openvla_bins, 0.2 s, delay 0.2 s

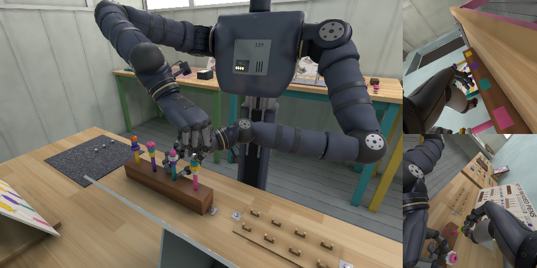R -14 42 482, 3 91 40, 81 21 -55, 6, tips 15 35 124, 23 54 125, 6 58 126, -10 41 60, -21 41 54. L -68 96 564, -54 61 -58, 82 24 -51, 28, tips 15 -25 124, 24 -69 125, 6 -68 125, -10 -40 66, -22 -40 59. Base. Camera 407, -3 -89 -46

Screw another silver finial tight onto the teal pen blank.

128 128 128 128 127 128 27 128 125 128 128 130 128 128 131 128 128 128 128 128 128 128 128 129 127 127 127 128 44 128 127 128 128 130 128 128 130 128 128 128 128 128 128 128 128 128 128
